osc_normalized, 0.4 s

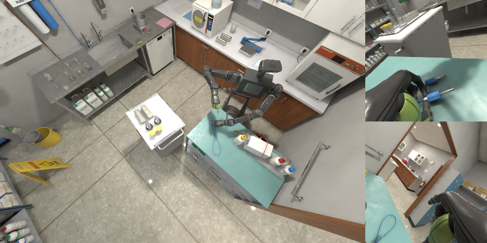R 504 -299 327, 51 24 -83, 75 35 56, 72, tips 15 -12 123, 15 106 123, 7 43 74, -10 40 66, -21 39 60. L 490 -237 3, -21 -14 -97, -37 93 -5, 0, tips 17 -36 106, 21 -53 107, 6 -45 63, -10 -43 56, -22 -42 51. Base. Camera 1235 -370 1513, -38 -14 -91, -37 93 1

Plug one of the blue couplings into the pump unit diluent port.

[0.000, 0.000, 0.000, 0.000, 0.000, 0.000, -0.48, 0.000, 0.000, 0.000, 0.000, 0.000, 0.000, 0.000, 0.000, 0.000, 0.000, 0.000, 0.000, 0.000, 0.000, 0.000, -0.037, 0.134, 0.351, -0.006, 0.083, 0.151, 1.00, 0.000, -0.013, -0.005, 0.003, 0.012, -0.006, 0.000, 0.000, -0.008, 0.000, 0.001, -0.007, -0.003, 0.000, -0.007, 0.000, 0.000, 0.000]
